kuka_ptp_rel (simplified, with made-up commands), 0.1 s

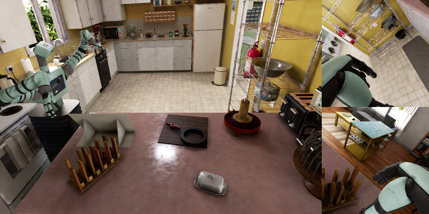R joints 70 104 -43 93 108 -115 129, 444 -570 370, 30 5 -95, 18 -98 1, 74, tips 13 -4 104, 20 81 106, 5 83 105. L joints 104 100 -49 113 146 -133 104, 359 349 455, 0 0 -100, -96 -29 0, 39, tips 13 -4 105, 13 -75 105, 5 -36 62. Torso joints 317. Base. Camera 1124 -1401 879, -11 86 -50, 99 9 -5

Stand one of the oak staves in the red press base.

R: PTP_REL {A1 -0.98, A2 -0.31, A3 -0.60, A4 -0.35, A5 -1.54, A6 1.16, A7 1.32}
R: GRIP(68.4)
R: SET_index({index_x -0.1, index_y -1.2, index_z 0.2})
R: SET_middle({middle_x 0.0, middle_y -1.7, middle_z -0.2})
L: PTP_REL {A1 -0.01, A2 -0.12, A3 -0.03, A4 -0.07, A5 -0.06, A6 -0.03, A7 0.04}
